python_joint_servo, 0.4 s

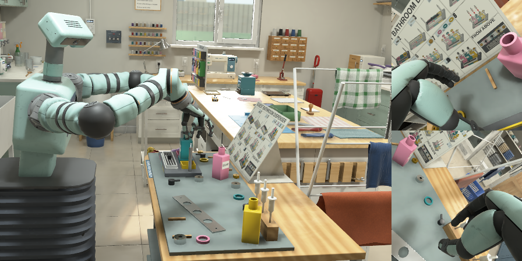R joints 71 83 -42 114 109 -85 55, 499 -261 274, 0 0 -100, 94 34 0, 14, tips 13 21 104, 13 58 105, 5 36 62. L joints 89 51 -74 92 86 -97 109, 604 157 168, -1 4 -100, -96 -27 0, 75, tips 13 5 105, 20 -83 106, 6 -83 106. Torso joints 251. Base. Camera 268 -1631 631, 17 96 -24, 99 -16 5
right.servo_j([1.244, 1.455, -0.728, 1.989, 1.903, -1.484, 0.965])
right.gripper.move(0.014)
right.move_thumb(0.013, 0.021, 0.104)
right.move_index(0.013, 0.058, 0.105)
right.move_middle(0.005, 0.036, 0.062)
left.servo_j([1.560, 0.886, -1.295, 1.612, 1.493, -1.692, 1.894])
left.gripper.move(0.075)
left.move_thumb(0.013, 0.005, 0.105)
left.move_index(0.020, -0.083, 0.106)
left.move_middle(0.006, -0.083, 0.106)
torso.move(0.251)
base.move(0.000, 0.000, 0.000)

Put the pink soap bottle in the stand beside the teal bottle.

right.servo_j([1.243, 1.458, -0.726, 1.993, 1.905, -1.482, 0.966])
right.move_index(0.013, 0.057, 0.105)
right.move_middle(0.005, 0.037, 0.061)
left.servo_j([1.653, 0.473, -1.336, 1.061, 1.512, -1.777, 2.072])
left.move_thumb(0.013, 0.004, 0.105)
